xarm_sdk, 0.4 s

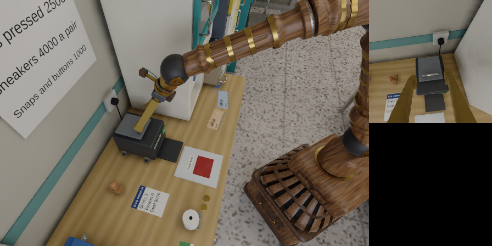R 890 -497 229, 33 -33 -88, -70 -71 0, 100. Camera 1006 84 936, -28 -53 -80, -88 47 0
arm.set_servo_cartesian([890.1, -497.4, 229.0, 179.9, -27.9, -44.7])
arm.set_gripper_position(606)

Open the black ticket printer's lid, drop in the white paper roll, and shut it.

arm.set_servo_cartesian([909.4, -513.4, 183.5, 180.0, -28.1, -44.8])
arm.set_gripper_position(564)
